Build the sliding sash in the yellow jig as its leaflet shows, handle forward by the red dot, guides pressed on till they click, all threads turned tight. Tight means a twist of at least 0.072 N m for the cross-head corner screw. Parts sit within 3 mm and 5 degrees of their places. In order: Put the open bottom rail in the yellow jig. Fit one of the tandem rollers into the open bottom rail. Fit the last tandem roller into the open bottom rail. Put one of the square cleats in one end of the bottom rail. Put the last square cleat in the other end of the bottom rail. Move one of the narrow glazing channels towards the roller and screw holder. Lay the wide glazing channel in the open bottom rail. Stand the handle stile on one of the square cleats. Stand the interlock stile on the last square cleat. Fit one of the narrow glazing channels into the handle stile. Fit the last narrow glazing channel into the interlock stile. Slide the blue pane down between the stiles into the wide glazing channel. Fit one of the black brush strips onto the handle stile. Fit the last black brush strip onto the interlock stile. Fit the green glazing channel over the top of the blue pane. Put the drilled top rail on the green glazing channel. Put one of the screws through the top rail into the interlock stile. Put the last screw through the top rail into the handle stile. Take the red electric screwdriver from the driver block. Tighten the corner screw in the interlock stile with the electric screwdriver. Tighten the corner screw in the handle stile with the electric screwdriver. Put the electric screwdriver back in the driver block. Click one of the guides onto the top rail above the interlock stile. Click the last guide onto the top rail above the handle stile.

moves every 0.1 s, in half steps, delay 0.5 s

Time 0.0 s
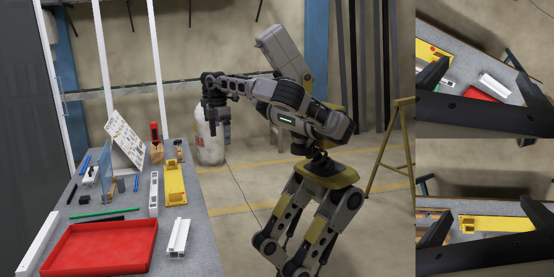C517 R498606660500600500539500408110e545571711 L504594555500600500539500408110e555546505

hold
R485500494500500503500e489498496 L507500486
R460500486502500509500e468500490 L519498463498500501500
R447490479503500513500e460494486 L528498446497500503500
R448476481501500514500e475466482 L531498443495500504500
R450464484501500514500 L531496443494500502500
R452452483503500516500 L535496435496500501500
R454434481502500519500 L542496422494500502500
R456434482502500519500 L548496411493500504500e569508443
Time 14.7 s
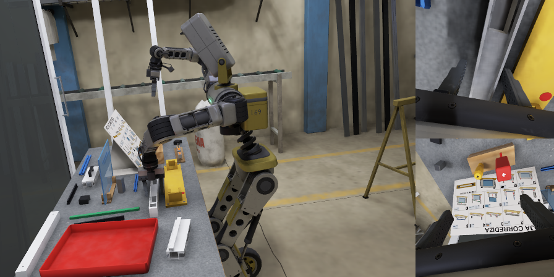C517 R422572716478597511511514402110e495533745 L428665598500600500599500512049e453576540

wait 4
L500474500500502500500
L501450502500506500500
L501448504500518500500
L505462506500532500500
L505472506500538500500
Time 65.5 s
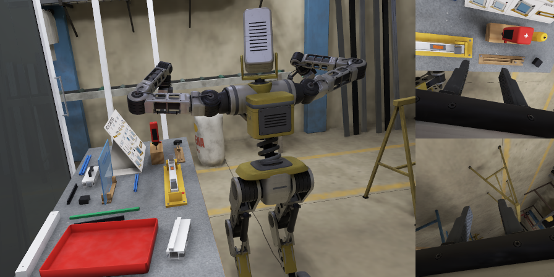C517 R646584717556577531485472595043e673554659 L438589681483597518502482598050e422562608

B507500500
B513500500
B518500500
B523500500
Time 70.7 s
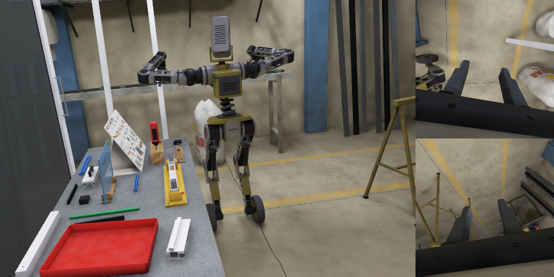C517 R609584943554577534480472594043e640554887 L404589896482597517496482598050e393562823

B534502567
B536502572
B538503575
R498500501 B540503578
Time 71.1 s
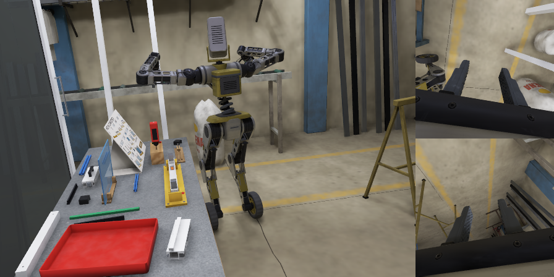C517 R587584967548577542466472590043e626554916 L392589886479597514481482596050e392563813

L499502498 B541503580
B542503582
B542503584
B543503585
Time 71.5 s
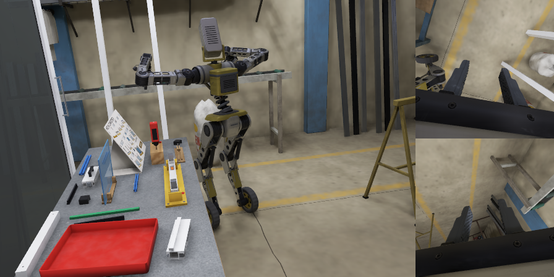C517 R551584992538577551447472580043e599553951 L378589872477597510461482590050e393563800

B543504584
B543504583
B542503583
B541503581
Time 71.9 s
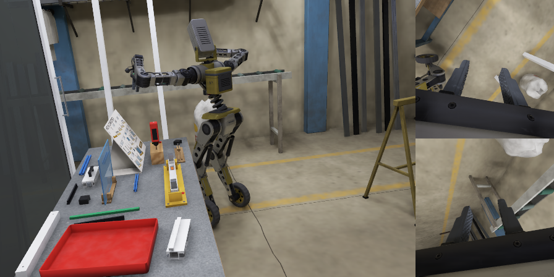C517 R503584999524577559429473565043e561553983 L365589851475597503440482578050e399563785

B540503579
B538503576
B537502573
B535502570
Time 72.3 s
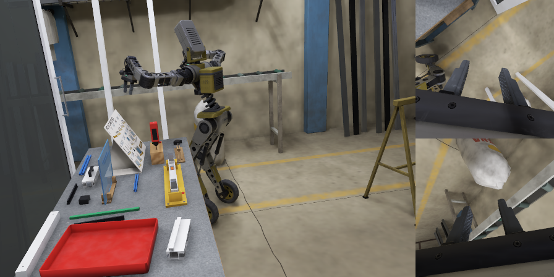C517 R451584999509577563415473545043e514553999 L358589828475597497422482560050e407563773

B533502566
B531502560
B528501555
R501500502 B525501550
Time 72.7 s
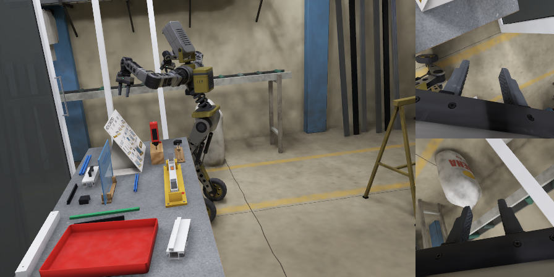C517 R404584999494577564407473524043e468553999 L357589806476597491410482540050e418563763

B522501545
R503500500 L500500500 B520501538
B517501532
B513500525
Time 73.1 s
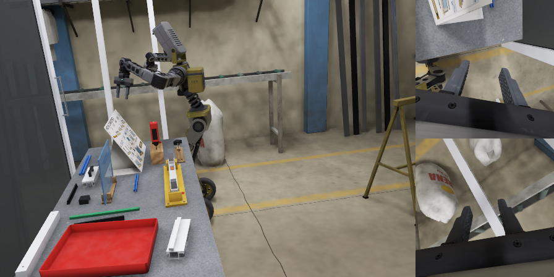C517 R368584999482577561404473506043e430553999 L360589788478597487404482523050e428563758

B509500519
L500498503 B506500512
R501500502
R501500502 B507500501
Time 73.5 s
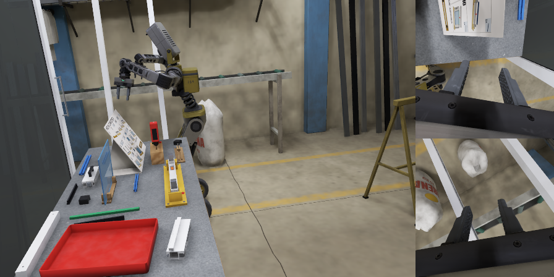C517 R346584987475577559404473494043e407554999 L364589777480597485402482511050e434563755

B520500500
B536500500
B549500499
B556500499
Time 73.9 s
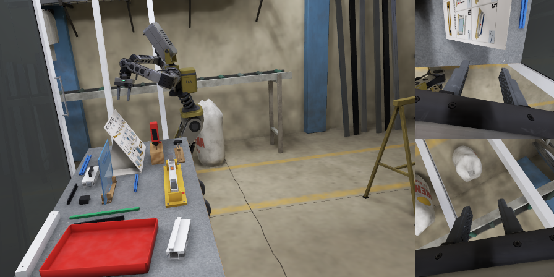C517 R339584983472577558404473491043e399554999 L365589774481597484402482507050e436562754

B557500500
R500500500 B553500500
B545500500
B533500500
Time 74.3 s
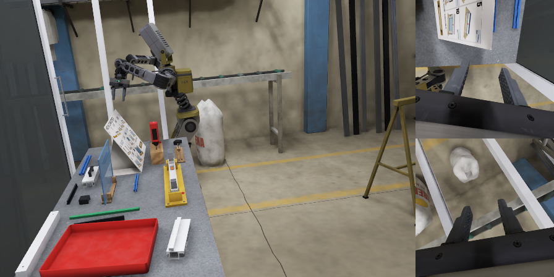C517 R326584982472577558404472491043e386554999 L351589773481597484402482507050e423562753

B518500500
B504500501
B498500505
B498500511
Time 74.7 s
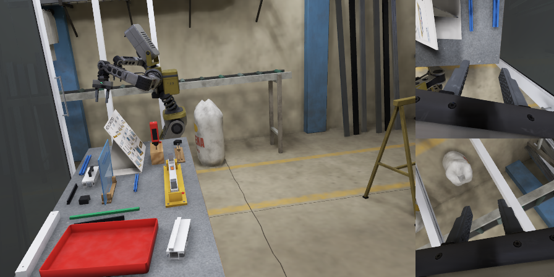C517 R303584979472577558404473491043e363554999 L328589770481597484402482507050e400562750

B500500517
B501500523
L502500499 B501500528
R499500498 B500500534
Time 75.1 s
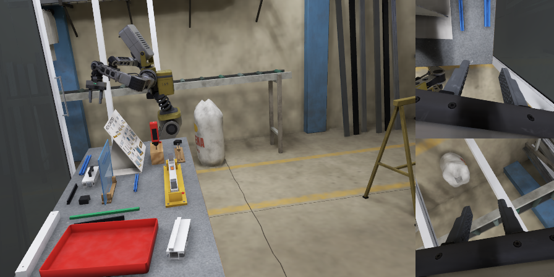C517 R299584978472577557404472490043e358554999 L325589769481597484402482507050e396562749

B500500539
B500500544
B501500549
B500500554
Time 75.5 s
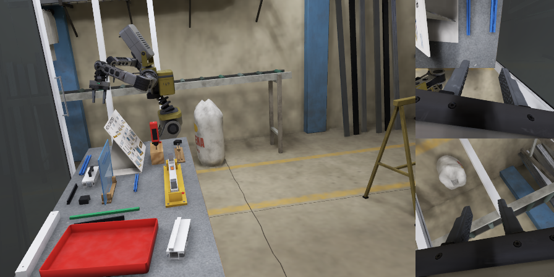C517 R292584971468577555405472484043e350554999 L332589764482597482402482500050e405562749

B500500558
L502500499 B500500562
B500500566
R499500498 B500500570
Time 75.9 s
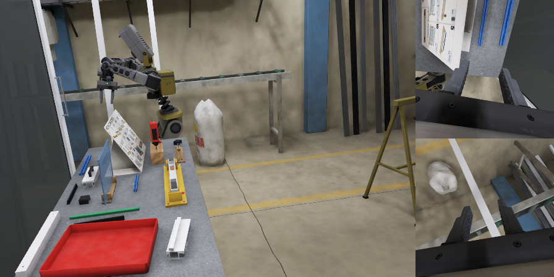C517 R281584955461577551408472472043e335554991 L348589756484597480403482487050e422562751

B500500573
B500500576
B500500578
L501500502 B500500581
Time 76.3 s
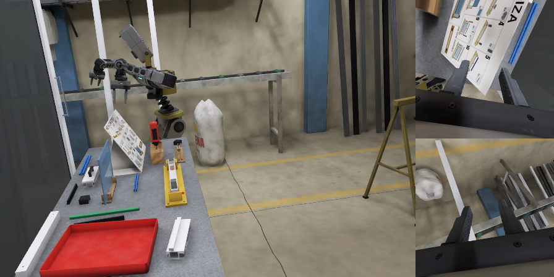C517 R269584931453577543415473455043e315554976 L372589747488597478407482469050e446563757

R502500499 B500500583
B500500584
B500500584
B500500585
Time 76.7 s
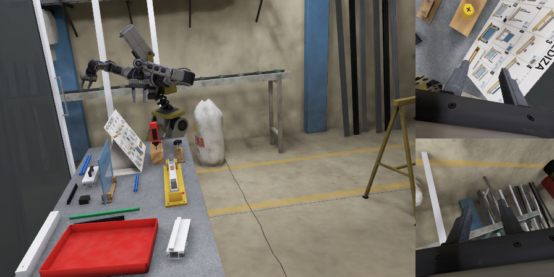C517 R261584899444577531427473437043e296553953 L404589744494597476416482449050e473563770

B500500586
L502500499 B500500586
B500500585
B500500584
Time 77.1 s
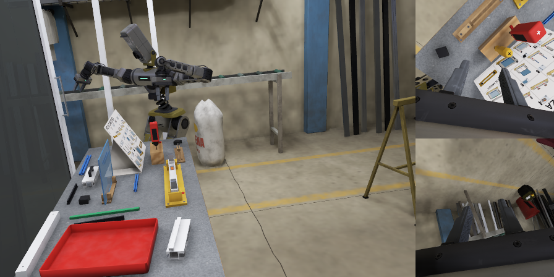C517 R261584863438577516446473421043e281553924 L438589749500597475432482429050e499563791

B500500582
B500500581
B500500579
B500500576
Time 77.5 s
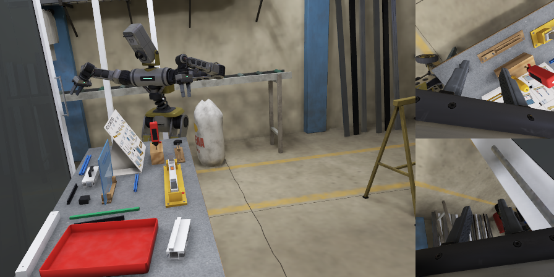C517 R271584827436577499468473409043e274553891 L471589762506597476452482414050e519563819

B500500573
B500500570
B500500567
B500500563
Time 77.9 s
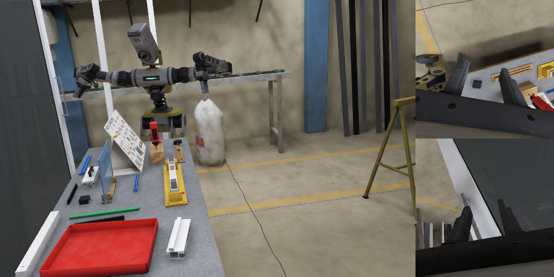C517 R288584796438577484491473404043e275553859 L498589782512597478475482405050e530563849

R498500501 L499500498 B500500558
B500500554
B500500550
B500500545
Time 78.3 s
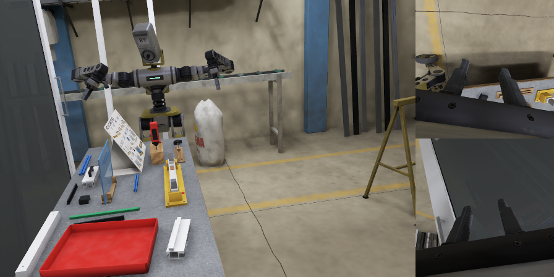C517 R309584773443577471512473405043e283553832 L517589805517597481496482402050e534563877

B500500539
B500500534
L499500498 B500500529
R497500500 B500500523
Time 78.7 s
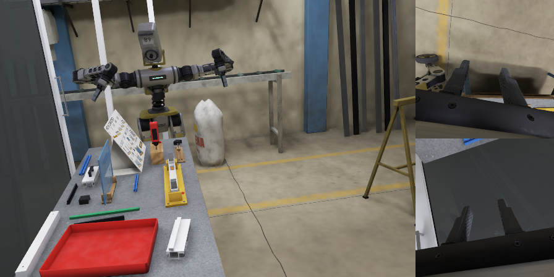C517 R328584759449577462528472408043e292553813 L528589825520597484512482402050e533563899

B500500517
R498500501 L499500498 B500500512
B500500506
hold
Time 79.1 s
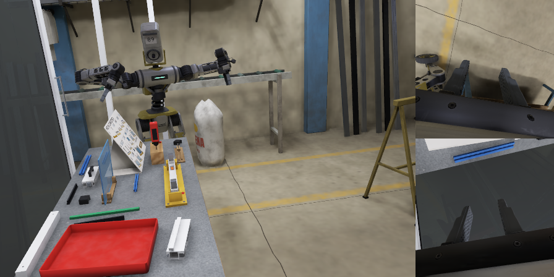C517 R341584752453577456537472411043e300553801 L533589839521597486523482404050e530563912

hold
R482500491502508496487
R462502479503518495500
R445502470506528492500
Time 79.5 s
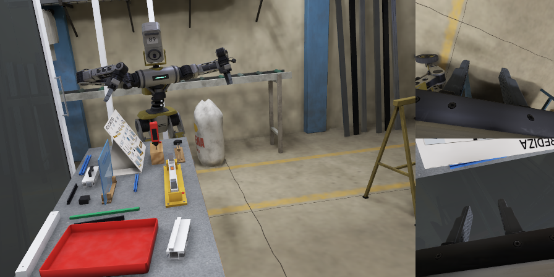C517 R346584750455577455541472413043e303554797 L534589843522597487526482405050e529562917

R435502465507532489500
R431502463505534488500e492504509
R431502463507534489500
R433500462507534489500
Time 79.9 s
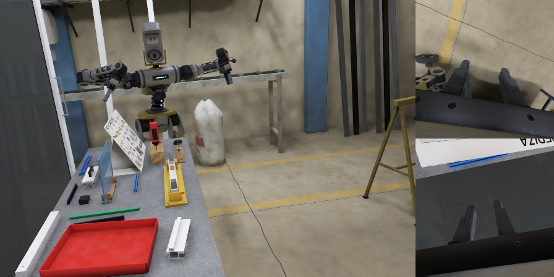C517 R342584748454578458534473410030e302555798 L534589843522597487526482405050e529562917

R437502461507534489500
R449502459504532489500
R461502459502528490500
R471504462501524492500
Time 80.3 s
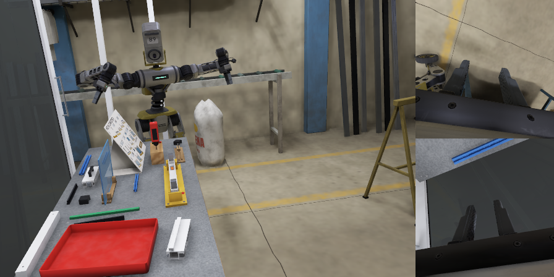C517 R327584740453584475508476403030e301556800 L534589843522597487526482405050e529562917

R480512467499524493500
R495534478500528490500
R508554491498532488500
R518568503497534487500
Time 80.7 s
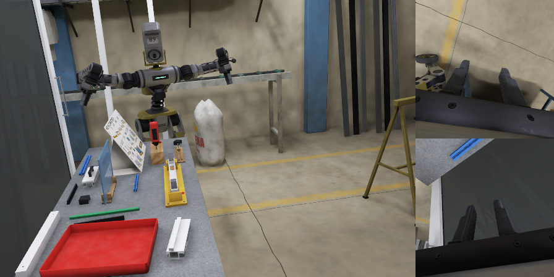C517 R315585731456589490483481403030e304554797 L534589843522597487526482405050e529562917

R525576508497534487500
R527578511499534486500
R529578510497534484500e497514500
R528578508496534485500
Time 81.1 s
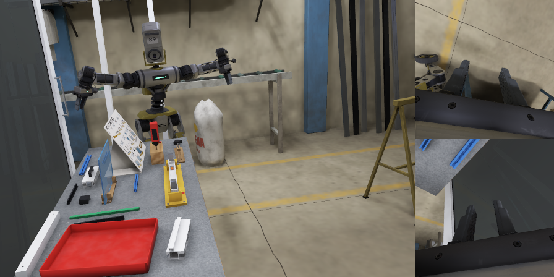C517 R314592727462592499461483409030e307554793 L534589843522597487526482405050e529562917

R528578508494534487500
R528578508494534487500
R528578508493534488500
R528578508493534488500
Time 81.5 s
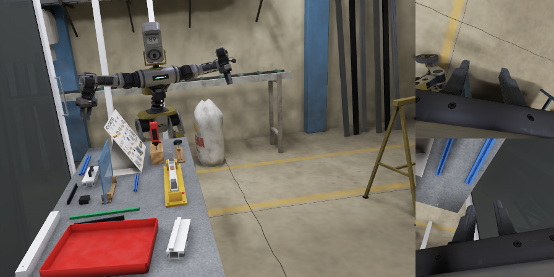C517 R319609729472596506438487423030e307558792 L534589843522597487526482405050e529562917

R526576507493534488500
R526576507491534489500
R526576507491534489500
R526574507491534489500
